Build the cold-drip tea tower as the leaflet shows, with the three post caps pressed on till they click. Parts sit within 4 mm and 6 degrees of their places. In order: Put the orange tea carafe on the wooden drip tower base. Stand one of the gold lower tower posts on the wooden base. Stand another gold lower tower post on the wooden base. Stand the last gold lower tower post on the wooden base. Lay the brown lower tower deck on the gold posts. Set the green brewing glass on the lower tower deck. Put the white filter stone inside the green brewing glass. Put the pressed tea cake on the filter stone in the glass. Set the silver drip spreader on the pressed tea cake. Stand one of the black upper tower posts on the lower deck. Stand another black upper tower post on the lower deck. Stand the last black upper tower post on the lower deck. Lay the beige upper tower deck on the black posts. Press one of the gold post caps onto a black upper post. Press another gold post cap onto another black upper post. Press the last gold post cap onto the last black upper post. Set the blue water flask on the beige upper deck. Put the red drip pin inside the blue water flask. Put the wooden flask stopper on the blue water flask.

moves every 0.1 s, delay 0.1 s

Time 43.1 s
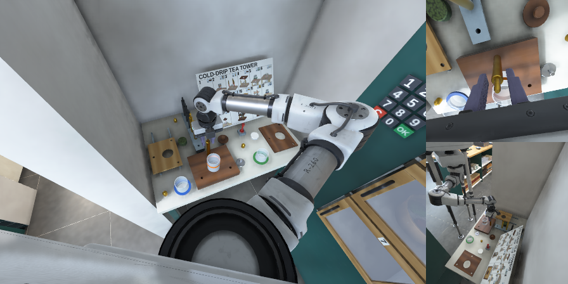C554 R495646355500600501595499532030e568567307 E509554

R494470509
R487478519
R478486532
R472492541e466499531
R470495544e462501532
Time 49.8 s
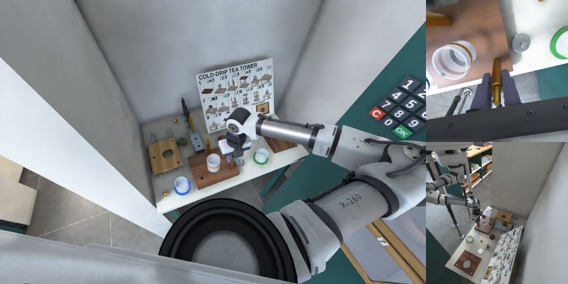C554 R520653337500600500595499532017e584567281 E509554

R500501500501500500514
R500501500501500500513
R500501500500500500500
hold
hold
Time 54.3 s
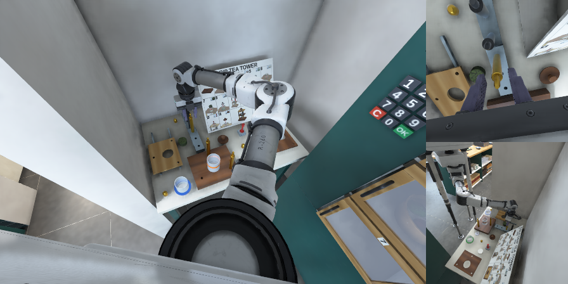C554 R475648393501600501595499532036e537572331 E509554

R500514500
R500509500
R500505500
hold
hold
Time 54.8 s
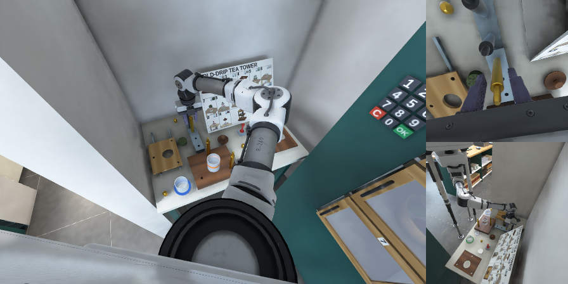C554 R475654393501600501595499532036e536576331 E509554

R500500500500500501464
hold
R500500500500500500500
hold
hold
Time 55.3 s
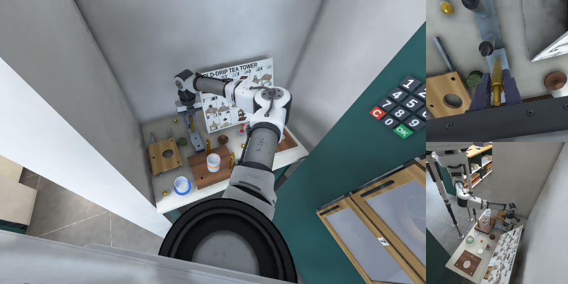C554 R474654393500600501595499532018e536576331 E509554

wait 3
R500496500
R500492500
R500485500
R500481498
R502480491e508487496
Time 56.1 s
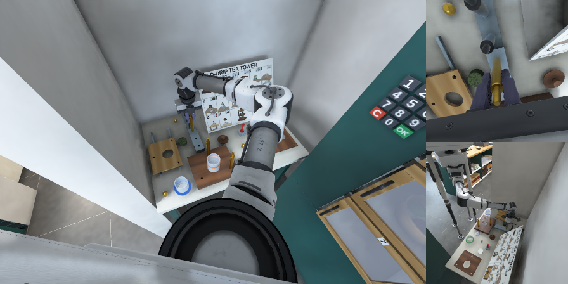C554 R475651393501600501595499532017e537574331 E509554

R504483482e515485492
R507489469e521487489
R510495458e528489484
R511498451e531492481
R512498450e528492481
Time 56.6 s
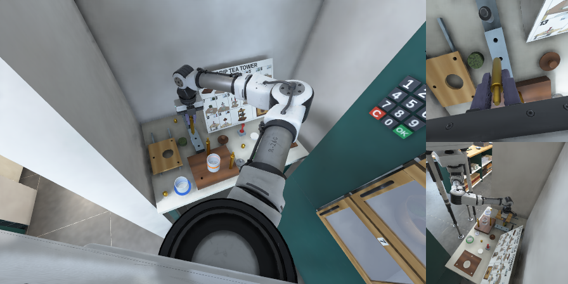C554 R477644380500600502595499532017e546568326 E509554

R511498450e527491480
R511499450e525493480
R511499449e522492480
R511499450e522492479
R511500450e520492479
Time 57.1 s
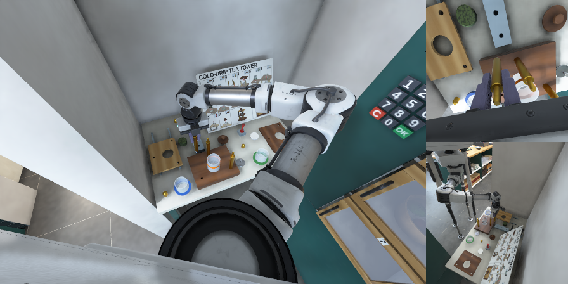C554 R482644354500600502595499532017e560563315 E509554

R511500451e519494479
R511501453
R509503459
R506507472
R503509485
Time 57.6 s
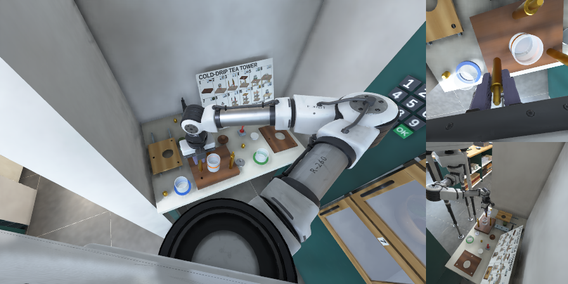C554 R487644329500600501595500532017e570561304 E509554

R501507494
hold
hold
hold
R500502501
R500505502501500499500
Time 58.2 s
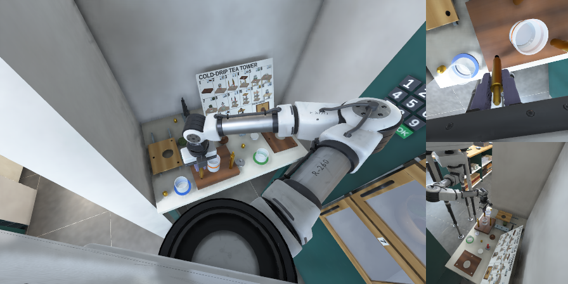C554 R488647325500600501595500532017e571562303 E509554

R499506501
R499506501
R500509500
R500511500
R500509500
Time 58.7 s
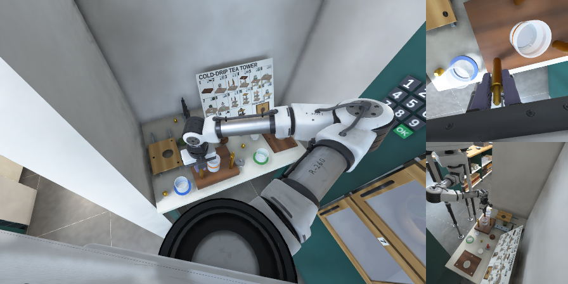C554 R488650325501600501595499532017e570564304 E509554

R500505500e498500502
hold
hold
hold
R500501500500500500515
R500501500500500500513
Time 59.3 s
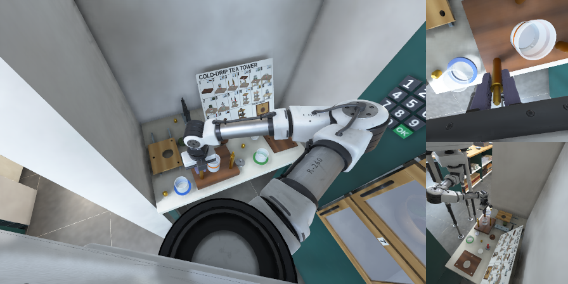C554 R488653325501600501595499532017e570565305 E509554

hold
hold
hold
hold
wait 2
R500496500
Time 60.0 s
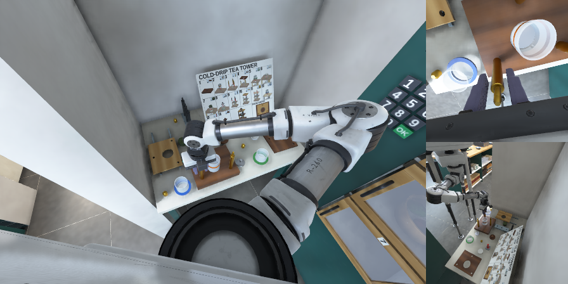C554 R488653325501600501595499532030e570565305 E509554

R500490500
R501483500
R501476500
R501469500e502480492
R502465500500500500540e502477490
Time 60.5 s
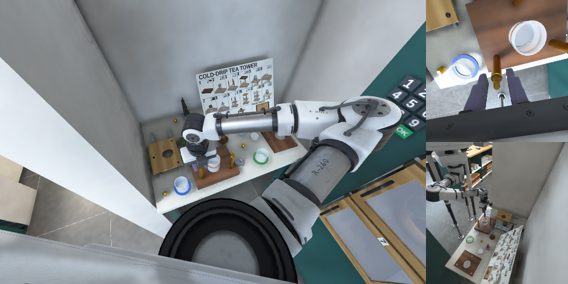C554 R488644325501600501595499532030e570562303 E509554

R508466503500500500540
R515472509500500500540
R527485518499500500540
R537498525499500500531
R543508529e515507476
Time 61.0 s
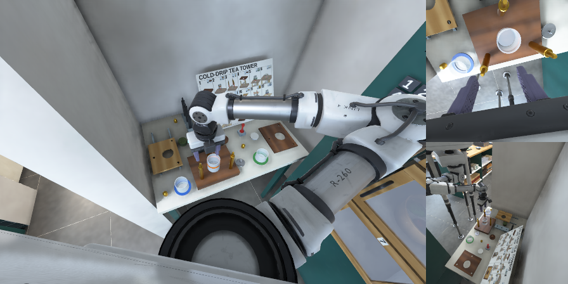C554 R497631330501600501595499532070e575554294 E509554

R545513529e513509479
R545515529e510509483
R544516530
R544516530
R544516529
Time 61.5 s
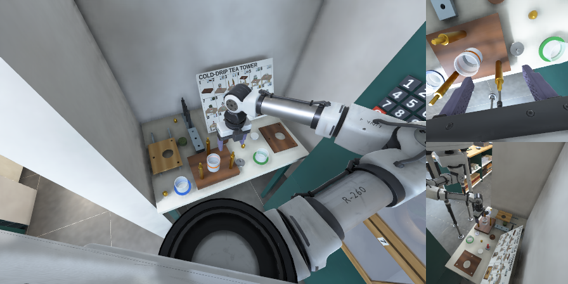C554 R520638345500600501595499532080e582559284 E509554

R544516529e503511497
R544516530e501510501
R544516530500501500500e500510503
R544517529
R544516530
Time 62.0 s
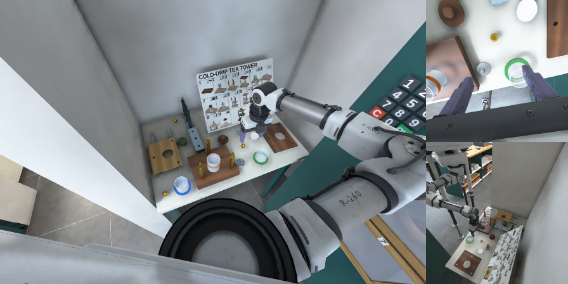C554 R545647360501600500595499531080e583565282 E509554

R544516530
R544516530
R543517529e493514516
R541517528e492513518
R537517526
